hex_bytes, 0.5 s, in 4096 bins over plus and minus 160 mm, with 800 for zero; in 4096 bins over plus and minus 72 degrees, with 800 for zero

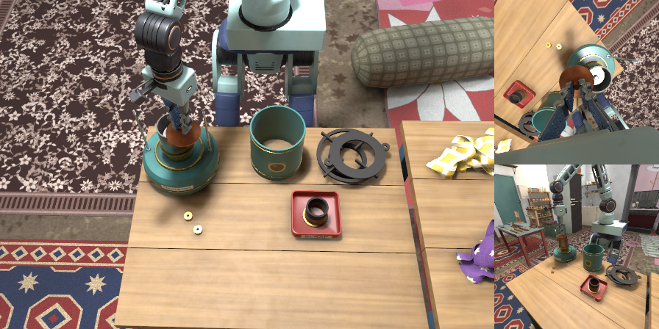R -179 864 636, 0 100 0, -85 0 52, 15. Base. Camera 1134, -2 86 52, 100 3 0

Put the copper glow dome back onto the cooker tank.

6D8AA18D2800800800FF0800800800
